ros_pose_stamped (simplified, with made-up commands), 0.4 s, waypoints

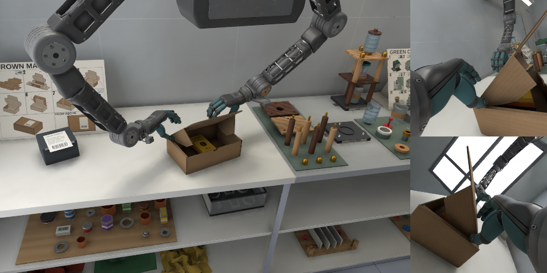R 135 -34 108, 3 55 -83, -22 81 53, 48, tips 15 16 124, 20 79 125, 4 79 126, -12 79 122. L 120 150 109, 18 -68 -71, -58 50 -64, 49, tips 15 -15 124, 21 -79 125, 4 -79 125, -12 -80 122. Base. Camera -872 456 762, 77 -33 -55, -37 -93 5
right_pose: {position: {x: 0.1346, y: -0.0336, z: 0.1076}, orientation: {x: -0.105, y: 0.952, z: 0.286, w: 0.045}}
right_gripper: {position: 0.0477}
right_thumb: {thumb_x: 0.0149, thumb_y: 0.0164, thumb_z: 0.1244}
right_index: {index_x: 0.0202, index_y: 0.0788, index_z: 0.1253}
right_middle: {middle_x: 0.0037, middle_y: 0.0792, middle_z: 0.1257}
right_ring: {ring_x: -0.0124, ring_y: 0.0793, ring_z: 0.1221}
left_pose: {position: {x: 0.1204, y: 0.1502, z: 0.1094}, orientation: {x: 0.321, y: -0.866, z: 0.381, w: 0.037}}
left_gripper: {position: 0.0488}
left_thumb: {thumb_x: 0.0152, thumb_y: -0.0154, thumb_z: 0.1242}
left_index: {index_x: 0.0211, index_y: -0.0794, index_z: 0.1254}
left_middle: {middle_x: 0.0043, middle_y: -0.0791, middle_z: 0.1251}
left_ring: {ring_x: -0.0122, ring_y: -0.0798, ring_z: 0.1217}
base: {forward: 0.0000, left: 0.0000, turn_left: 0.000}

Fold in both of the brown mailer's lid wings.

right_pose: {position: {x: 0.1275, y: -0.0358, z: 0.1073}, orientation: {x: -0.119, y: 0.973, z: 0.187, w: 0.060}}
right_gripper: {position: 0.0642}
right_thumb: {thumb_x: 0.0087, thumb_y: 0.0026, thumb_z: 0.1234}
right_index: {index_x: 0.0247, index_y: 0.0805, index_z: 0.1261}
right_ring: {ring_x: -0.0123, ring_y: 0.0790, ring_z: 0.1221}
left_pose: {position: {x: 0.1191, y: 0.1581, z: 0.1175}, orientation: {x: 0.319, y: -0.867, z: 0.381, w: 0.037}}
left_gripper: {position: 0.0595}
left_thumb: {thumb_x: 0.0102, thumb_y: -0.0050, thumb_z: 0.1243}
left_ring: {ring_x: -0.0122, ring_y: -0.0799, ring_z: 0.1217}
base: {forward: 0.0000, left: 0.0001, turn_left: 0.000}
